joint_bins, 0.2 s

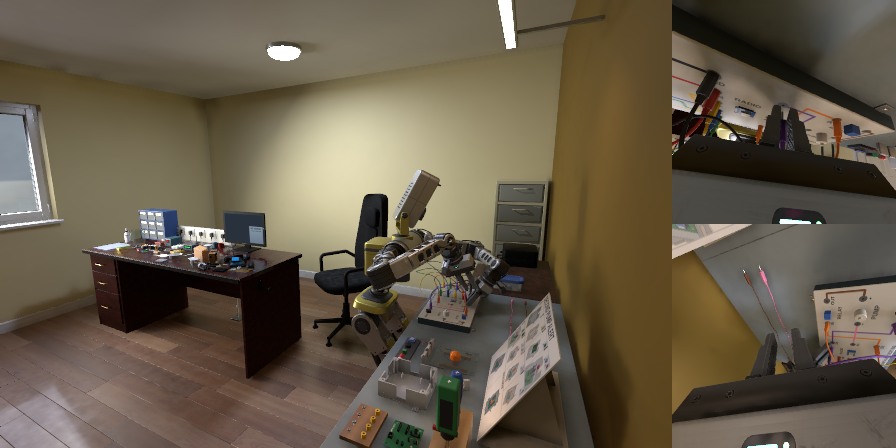R joints 111 78 -85 134 99 -77 -30, 374 -224 211, 43 29 -85, -90 10 -42, 22. L joints 80 17 -86 85 115 -95 -97, 348 6 54, -56 -14 -82, 24 -97 0, 11. Torso joints 321. Base. Camera 503 -1554 671, -46 87 -17, 89 46 -2

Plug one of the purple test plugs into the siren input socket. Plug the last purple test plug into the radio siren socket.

128 128 128 128 128 128 128 50 128 132 127 131 130 134 123 0 127 128 128 128
